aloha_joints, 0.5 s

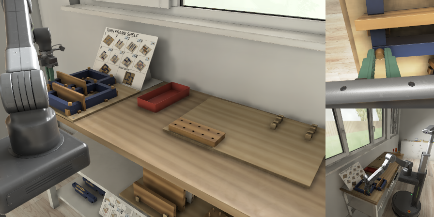R joints -61 66 49 0 65 61, 446 567 71, 0 1 -100, 0 -100 -1, 15. Torso joints 475. Base. Camera -284 -813 609, 69 58 -44, 64 -77 0
[-1.067, 1.159, 0.847, 0.002, 1.128, 1.064, 0.14, 0.475, 0.000, 0.000, 0.000]

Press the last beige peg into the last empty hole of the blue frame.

[-1.066, 1.150, 0.850, 0.003, 1.132, 1.062, 0.25, 0.475, 0.000, 0.000, 0.000]
